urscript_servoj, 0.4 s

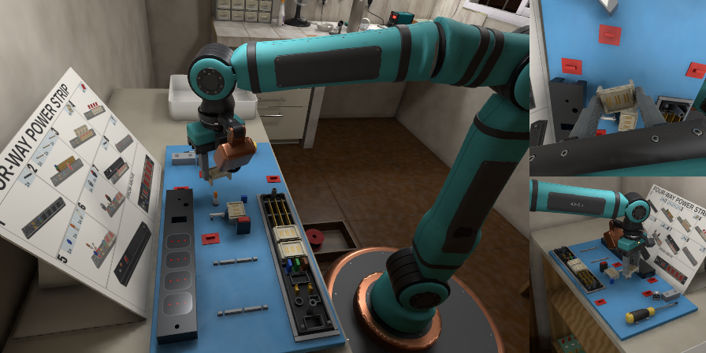R joints 8 -2 104 -1 79 -125, 621 -83 85, -2 -2 -100, -89 -46 2, 50. Camera 601 490 514, -12 -78 -61, -99 9 9
servoj([0.1400, -0.0409, 1.8119, -0.0203, 1.3835, -2.1890])
rq_move(139)

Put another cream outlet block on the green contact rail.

servoj([0.0227, -0.2016, 1.9720, -0.0100, 1.4137, -1.8180])
rq_move(169)
